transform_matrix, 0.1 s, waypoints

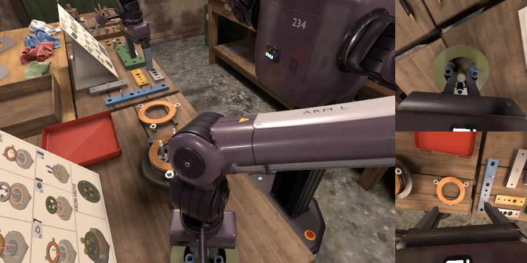R 427 -334 202, 0 0 -100, 19 -98 0, 110. L 496 248 46, -1 0 -100, 86 -51 0, 23. Base. Camera 574 424 537, -30 -68 -66, -90 44 -5
right matrix: 0.982 0.188 -0.001 0.427 0.188 -0.982 0.005 -0.334 0.000 -0.005 -1.000 0.202; gripper: 0.110
left matrix: 0.509 0.861 -0.006 0.496 0.861 -0.509 -0.003 0.248 -0.006 -0.004 -1.000 0.046; gripper: 0.023
base: 0.000 0.000 0.000

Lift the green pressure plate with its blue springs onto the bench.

right matrix: 0.984 0.176 -0.005 0.427 0.176 -0.984 0.013 -0.334 -0.003 -0.013 -1.000 0.202
left matrix: 0.504 0.864 0.004 0.497 0.864 -0.504 0.000 0.250 0.002 0.003 -1.000 0.036; gripper: 0.000
